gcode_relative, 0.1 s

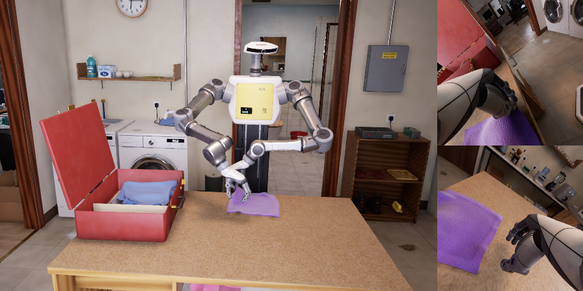R 720 -70 98, 0 0 -100, 19 98 0, 44, tips 14 21 134, 25 81 135, 6 81 135, -11 81 132. L 465 -88 53, 0 1 -100, -5 100 1, 0, tips 18 -46 133, 27 -59 135, 7 -62 136, -11 -55 132. Base. Camera 2147 -31 729, -96 -8 -27, -9 100 1

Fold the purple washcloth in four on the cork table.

T1 G91 G1 X0.0 Y0.0 Z0.0 A0.0 B0.0 C0.0 S44.5
T2 G91 G1 X-3.9 Y-2.7 Z1.4 A-0.1 B0.1 C-0.3 S0.0
